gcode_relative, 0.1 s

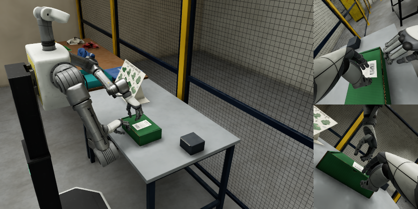R 419 -51 92, 67 2 -75, 75 2 67, 24, tips 15 31 134, 25 70 135, 7 74 136, -11 71 131. L 510 -1 138, -2 4 -100, -47 88 5, 34, tips 15 -26 134, 25 -76 136, 7 -78 136, -11 -76 132. Base. Camera -171 -1370 1063, 47 74 -48, 85 -53 2

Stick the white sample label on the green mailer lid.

T1 G91 G1 X4.7 Y-13.2 Z14.5 A-0.4 B2.2 C0.6 S38.8
T1 M100 (thumb) -0.6 -3.0 0.0
T1 M100 (index) 0.0 3.0 0.0
T1 M100 (middle) 0.0 3.1 0.1
T1 M100 (ring) 0.0 3.6 0.0
T2 G91 G1 X1.3 Y15.4 Z10.1 A-0.9 B-0.7 C3.4 S51.6
T2 M100 (thumb) -0.5 3.4 0.0
T2 M100 (index) 0.1 -3.4 0.0
T2 M100 (middle) -0.2 -3.1 0.4
T2 M100 (ring) 0.0 -3.6 0.0
